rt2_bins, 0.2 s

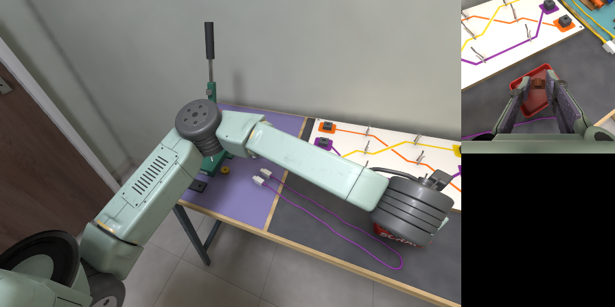R 495 -585 861, 45 -46 -76, -71 -70 0, 28. Camera 203 -301 1328, 67 21 -71, 18 -98 -11

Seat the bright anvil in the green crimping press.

0 131 141 154 128 128 149 195
